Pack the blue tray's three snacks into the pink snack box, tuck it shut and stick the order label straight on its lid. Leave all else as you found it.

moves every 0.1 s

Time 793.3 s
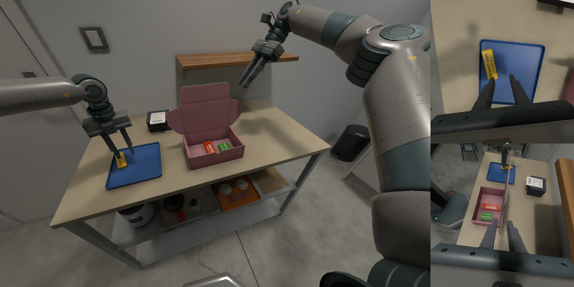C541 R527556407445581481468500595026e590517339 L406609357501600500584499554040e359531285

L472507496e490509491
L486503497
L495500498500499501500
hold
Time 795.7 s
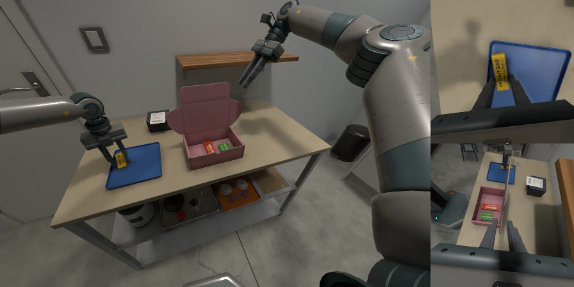C541 R527556407445581481468500595026e590517339 L399621356500600500583500556033e356538284

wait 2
L500498499
L501489499500501500500
L504479499
L517470498500502500500
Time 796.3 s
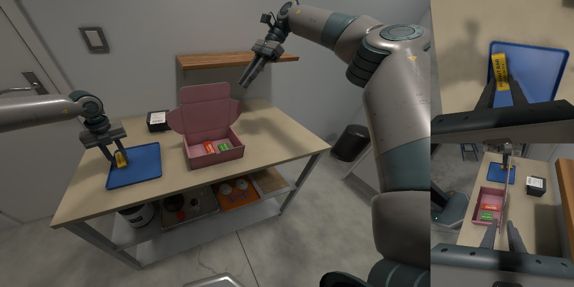C541 R527556407445581481468500595026e590517339 L400619356500600500583500556034e356537284

L533466497500504500500e514481511
L549466496500505500500e522478519
L560468497500506500500e528478524
L566472497500506500500e533480528
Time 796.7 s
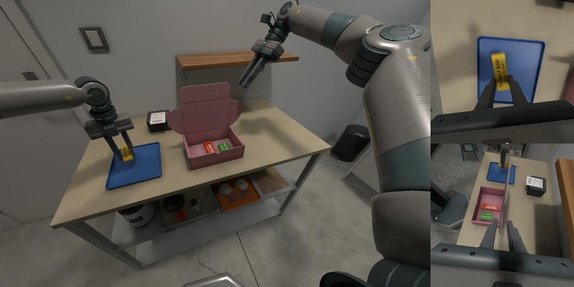C541 R527556407445581481468500595026e590517339 L413608355500600500586500552034e361530288

L569475499500506500500e537482531
L571478500500506500500e541484533
L572481502500506500500e545486534
L573483504500507499500e548489534
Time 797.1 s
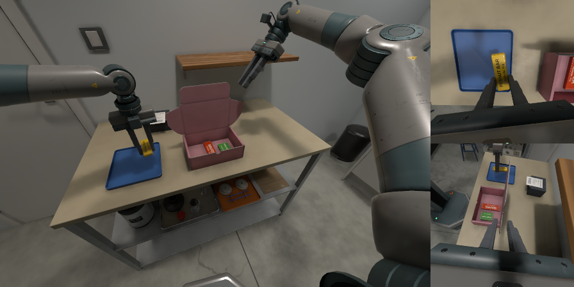C541 R527556407445581481468500595026e590517339 L435601356499600500589500546034e374524298

L573486505500507499500e551491533
L573489508500507499500e554495533
L572492510500506499500e558497532
L571497514500506500500e561501531
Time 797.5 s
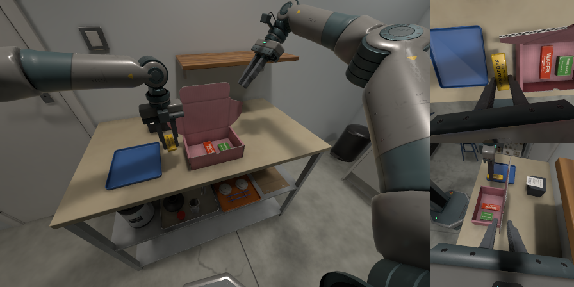C541 R527556407445581481468500595026e590517339 L456597358500600500592500540034e391520308

L568501517501506500500e561505529
L557504518501505500500e555508525
L543506517501504499500e543510519
L525505512
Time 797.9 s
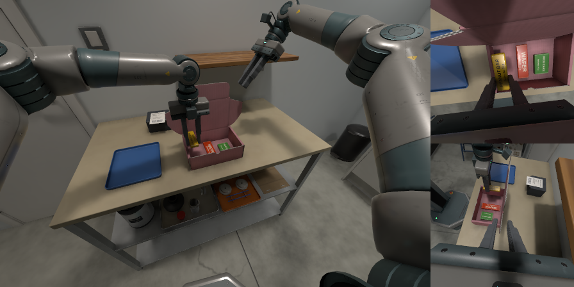C541 R527556406445581481468500595026e589517339 L477598364499600499594501534034e408522316

L512503506
hold
hold
hold
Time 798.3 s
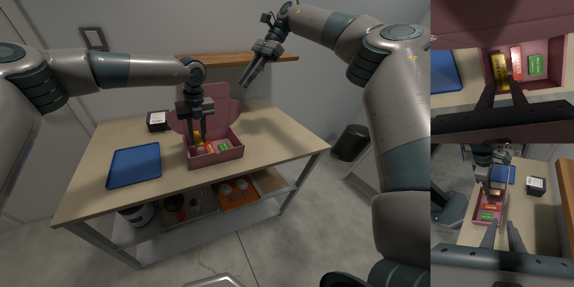C541 R526556406445581481468500595026e589517339 L482599366500600500595500532034e412523318

hold
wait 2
L498499498
hold
hold
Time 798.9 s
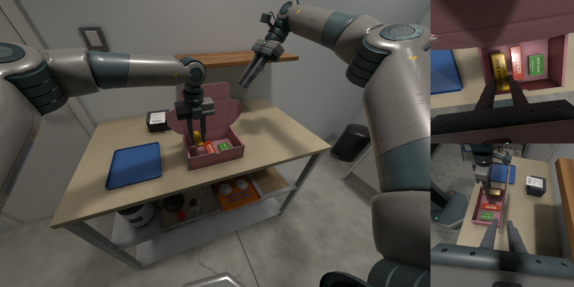C541 R527556406445581481468500595026e589517339 L481599366500600500595500532034e411523318

L498499499
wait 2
R493507496 L499508499
R487517494 L499518499
R479530492 L499533499
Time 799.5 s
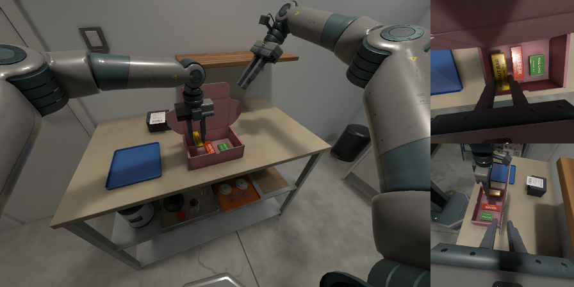C541 R526557406445581481468500595026e590518339 L481600366500600500595500532034e411524318

R473540491 L499543499
R468545489 L499545499
R467545488 L500540499
R472537489e498513505 L499531498
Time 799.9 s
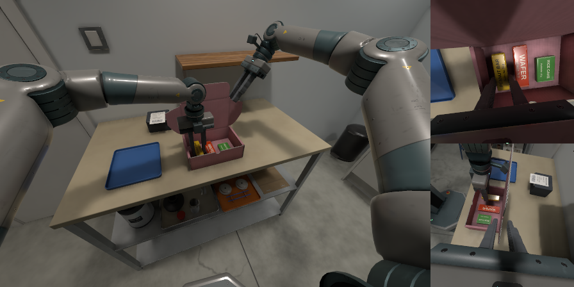C541 R516572403445581481468500595026e592523340 L481615366500600500595500533034e411532320

R480527491 L500522498
R488515494 L499512498
R494507496
hold
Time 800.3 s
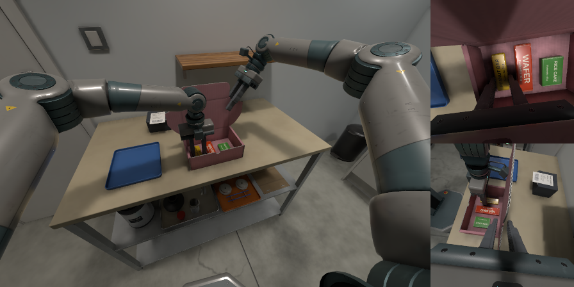C541 R511579401445581481468500595026e592525341 L481621366500600500595500532034e411535321

R499500498
hold
R499499498500500500474 L500499499500500500510
hold
